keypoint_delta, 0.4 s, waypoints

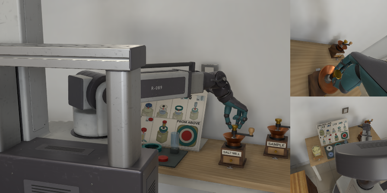R 372 430 1448, -2 100 0, 95 2 32, 20, tips 15 31 122, 24 65 123, 6 66 122, -9 31 76, -17 31 67. Base. Camera 594, 0 21 98, 100 0 0

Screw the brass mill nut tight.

R500499500520501527486499473t502515495i498490498m500494498r500498494l502499493 B500500500
